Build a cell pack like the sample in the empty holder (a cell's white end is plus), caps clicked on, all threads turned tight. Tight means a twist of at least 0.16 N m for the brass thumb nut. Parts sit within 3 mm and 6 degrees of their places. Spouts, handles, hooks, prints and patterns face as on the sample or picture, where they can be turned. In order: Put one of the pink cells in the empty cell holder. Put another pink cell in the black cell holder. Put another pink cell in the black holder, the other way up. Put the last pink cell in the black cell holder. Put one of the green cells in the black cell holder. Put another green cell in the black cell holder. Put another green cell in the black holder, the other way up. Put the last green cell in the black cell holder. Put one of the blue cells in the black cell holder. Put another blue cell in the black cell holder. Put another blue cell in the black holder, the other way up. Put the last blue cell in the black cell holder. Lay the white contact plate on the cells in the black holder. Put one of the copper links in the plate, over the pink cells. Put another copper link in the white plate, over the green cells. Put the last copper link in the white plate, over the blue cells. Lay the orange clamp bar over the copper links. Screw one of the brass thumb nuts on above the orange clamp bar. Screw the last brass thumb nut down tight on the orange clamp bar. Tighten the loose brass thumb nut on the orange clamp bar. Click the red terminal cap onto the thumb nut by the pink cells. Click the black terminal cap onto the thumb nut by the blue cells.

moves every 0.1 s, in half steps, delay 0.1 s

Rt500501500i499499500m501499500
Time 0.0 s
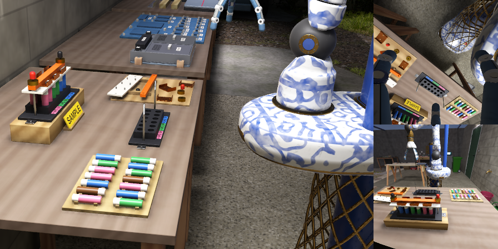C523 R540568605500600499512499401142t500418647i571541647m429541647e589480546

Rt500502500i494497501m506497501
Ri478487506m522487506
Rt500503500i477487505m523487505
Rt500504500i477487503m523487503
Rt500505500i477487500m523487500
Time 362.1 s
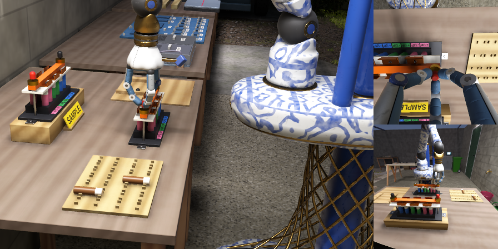C523 R479609543500600499440500420013t500484646i512506646m488507646e539496566

hold
R500498500
R500496500
R501488502
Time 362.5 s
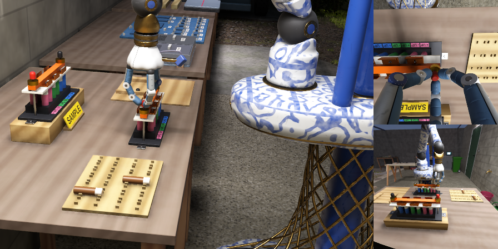C523 R479609543500600499440500420013t500484645i512506646m488507645e539496566

R501480502
R500480503
R498488501
hold
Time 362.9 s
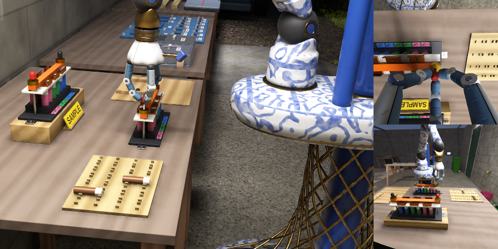C523 R479606543500600499440499420013t500484645i512506646m488507645e540495567

hold
Rt500500501i499500501m500500501
Rt500502501i497499501m502499501
hold
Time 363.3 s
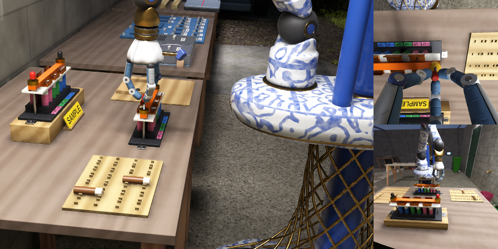C523 R479605543500600499440499420014t500484646i512506646m487507646e540495567

Rt500504500i496498500m504498500
Rt500502499i496498498m504498498
Rt500507496i490494493m510495494
Rt500511494i484491489m515491490
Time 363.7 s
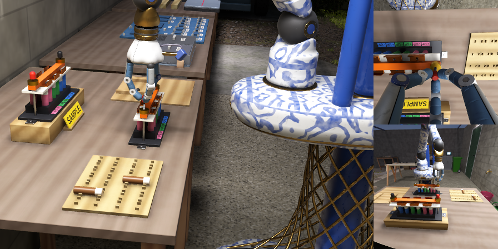C523 R479605543500600499440500420010t500485646i510506647m489506646e540495567

Rt500512494m515492490
hold
Ri486491491m514492491
hold
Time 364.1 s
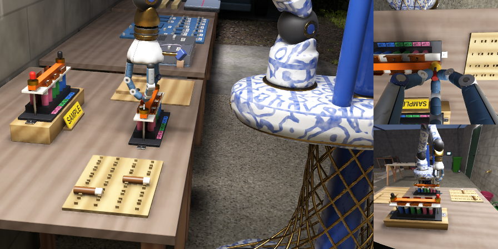C523 R479605543500600499440500420008t500486646i509505646m490506645e540495567

hold
R500502500
R500506500
R501510502
R501512502
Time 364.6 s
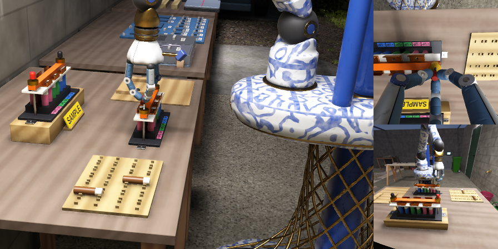C523 R479606543500600499440500420008t500486646i509505646m490505645e540495567

R500512500
R500512500
R500514500
hold
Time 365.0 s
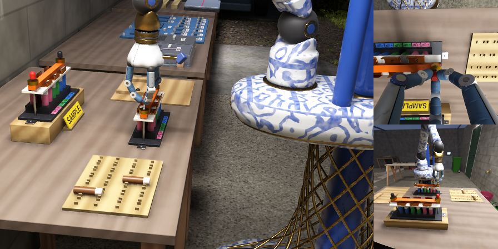C523 R479608544500600499440499420008t500485646i509505645m490505645e539496566

hold
Ri488492493m513493493
hold
R499512498
R499514498
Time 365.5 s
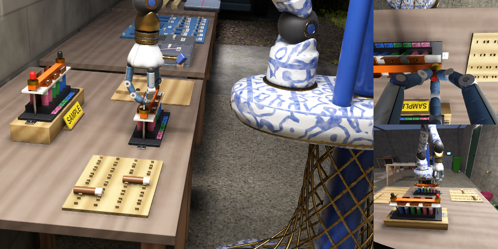C523 R479608544500600499440499420008t500485646i509504645m490505645e539496566

R500516497
R500518497
R499520498i486493492m514493492
R499522498
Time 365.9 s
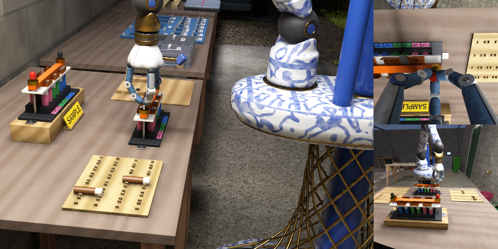C523 R479609544500600499440499420008t500484647i508503644m490504644e539496566

R499522498
hold
hold
R500518500
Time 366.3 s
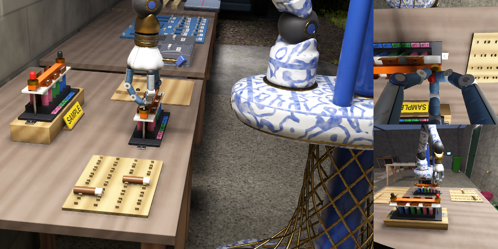C523 R479610543499600499440499420007t500483647i506503642m490503644e538496566

hold
R500516500
R500508500
R500500500
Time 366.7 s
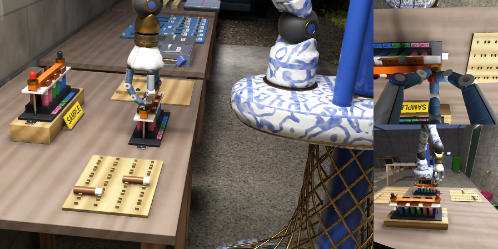C523 R479609543500600499440499420007t500483647i506503642m490503644e539496566

R500500500
hold
hold
R500498500
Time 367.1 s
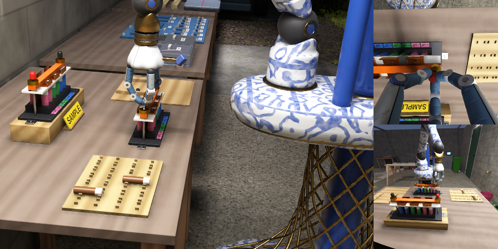C523 R479609543500600499440499420007t500484647i506504643m490504645e539496566

R500492500503498500500
R499490496513498497500t500513494i487492492
R498492491524500491500
R497498490531502490500
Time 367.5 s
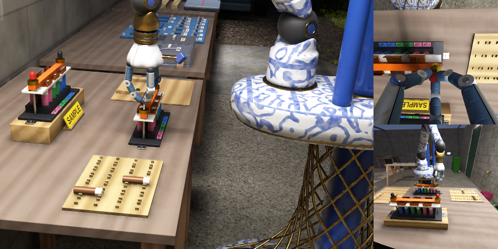C523 R479607543503600508441508420007t500484647i506504644m490505645e539498562

R497500493532500492500
R499502496529500492500
R499504496528500493500t500512494i486492490m514491491e489536452
R499502496519500495500
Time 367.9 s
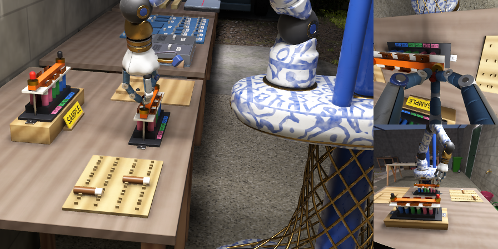C523 R479607542509596527442527423007t500484647i506504644m490505645e536503555

R500500497
hold
hold
R503502500491500502500
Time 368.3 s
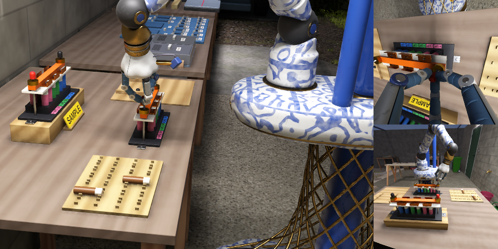C523 R479607542510594533442532425007t500484647i506504643m490504645e535506551

R506502501485500504500
R504502502488500504500
R498504501
R496506501
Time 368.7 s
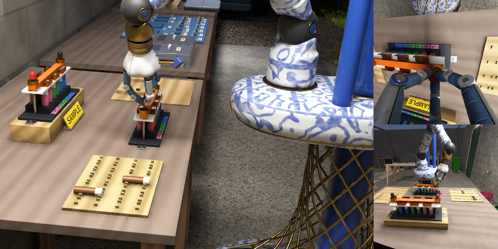C523 R479608542507596526442525423007t500484647i506504643m490504645e536503554

R497508503
R500508503
R502508499
R502506499
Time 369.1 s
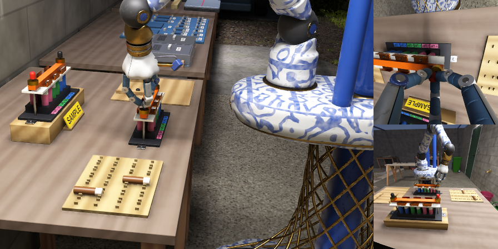C523 R479610542508596526442525423007t500484647i506504643m490504645e536504553

hold
hold
hold
Rt500506498i493496496m507495496
Rt500499500i499500500m501500500
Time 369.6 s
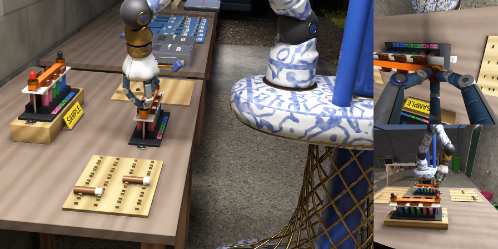C523 R479610542508596526442525423007t500484647i506504643m489504645e536504553

Ri501500500m500501500
Rt500499500i501501500m499501500
Rt500499499i502501499m499501499
Rt500498499m498501499
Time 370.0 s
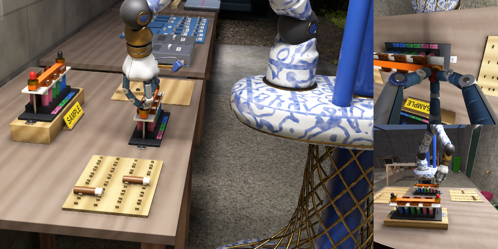C523 R479610542508596526442525423012t500481647i508505644m487505646e536504553

Rt500496499i508504501m495504500
Rt500497500i509505502m495504501
Rt500499500i508504502
Ri505502502m498502501
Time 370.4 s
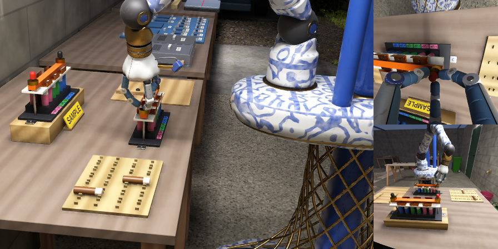C523 R479610542508596526442525423022t500478646i513508644m483508646e536504553

hold
Ri501501501
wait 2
R501488504485500504500
R502476509471500508500
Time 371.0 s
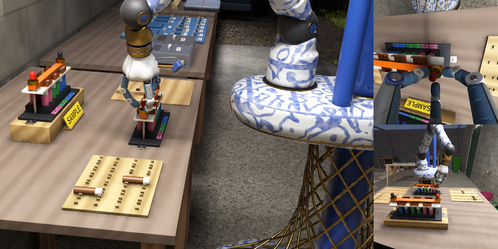C523 R479610542507597525442524422026t500478646i518511646m482510646e536504553

R502472512465500511500
R502478509466500509500
R501488504478500505500
hold
